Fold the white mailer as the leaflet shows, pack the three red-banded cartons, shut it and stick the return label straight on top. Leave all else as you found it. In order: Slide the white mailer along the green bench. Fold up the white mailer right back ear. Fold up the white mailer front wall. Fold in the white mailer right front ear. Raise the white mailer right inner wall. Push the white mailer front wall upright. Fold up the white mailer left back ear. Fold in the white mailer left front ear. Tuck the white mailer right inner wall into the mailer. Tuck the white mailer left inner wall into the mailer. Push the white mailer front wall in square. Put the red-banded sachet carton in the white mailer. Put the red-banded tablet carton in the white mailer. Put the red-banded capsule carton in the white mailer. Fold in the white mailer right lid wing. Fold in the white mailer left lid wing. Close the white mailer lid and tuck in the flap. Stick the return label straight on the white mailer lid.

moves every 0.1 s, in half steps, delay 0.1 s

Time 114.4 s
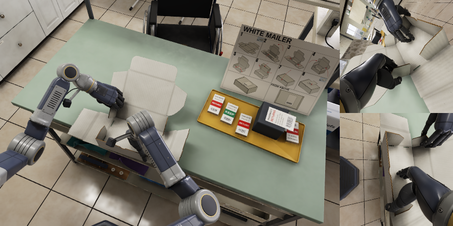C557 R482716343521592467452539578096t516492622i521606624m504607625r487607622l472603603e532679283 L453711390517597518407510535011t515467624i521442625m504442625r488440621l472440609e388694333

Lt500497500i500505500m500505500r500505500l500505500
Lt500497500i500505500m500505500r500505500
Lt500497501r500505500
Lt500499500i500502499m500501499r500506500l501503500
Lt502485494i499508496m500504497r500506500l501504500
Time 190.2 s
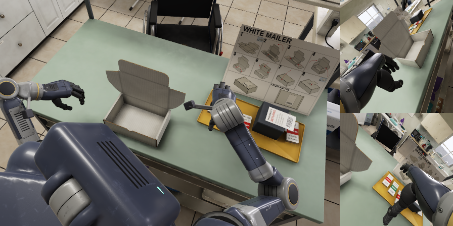C557 R550674367504599517520483596096t515465608i521627609m504627611r487624609l470618591e591676294 L422689378523597512415526454033t515478624i521429625m504429625r487429622l473427609e400707320

Rl499502497
R507508516499504501500t500506505i500492507m500492507r500492507l502493508
R520526551494510503500t500512509i500488510m500488510r500488510l502490510
R528542579492514503500i500488509m500488509r500487510l501495505
R534546588490516501500t500509506i500494504m500495504r500494504l500497503
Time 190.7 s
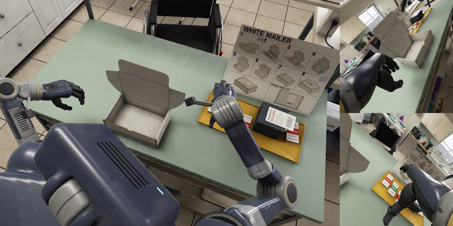C557 R552677372503599514524485596096t515469612i521623613m504623614r487624611l472616593e590677296 L422689378523597512415526454033t515478624i521429625m504429625r487429622l473427609e400707320

R534546588492516503500t500502503i500499501m500500499r500497502e479486535
R532546586492516503500t500498498i500498501m500499500e476484538
R531548576493514501500t500497498m500498502e474486537
R524556564496510501500t500500499
R520564551500506500500t500503502i500501500m500501500
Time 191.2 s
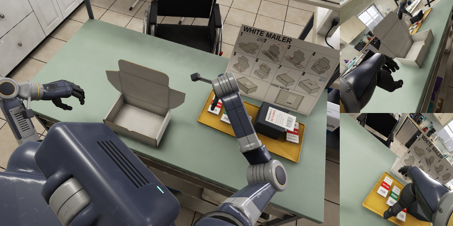C557 R560691395502600504538496593096t516475616i521616618m504617618r487617616l472613596e583673306 L422689378523597512415526454033t515478624i521429625m504429625r487429622l473427609e400707320

R518572538t500505502i500498501m500499500
R513562524t499500500i500500501
R506530509t500501500i500499500
Rt501500500i500501499
R500498497
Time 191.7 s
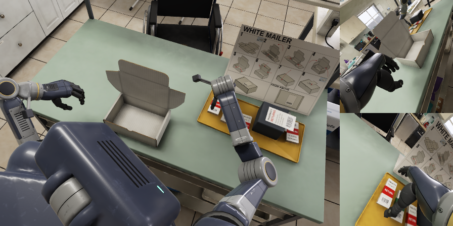C557 R564706405502600503540497592096t515478617i521615619m504616619r487617616l472613596e579677308 L422689378523597512415526454033t515478624i521429625m504429625r487429622l473427609e400707320

Ri500501500
R501516499t499500500
R501550499
R501572499e493526490
R501566499
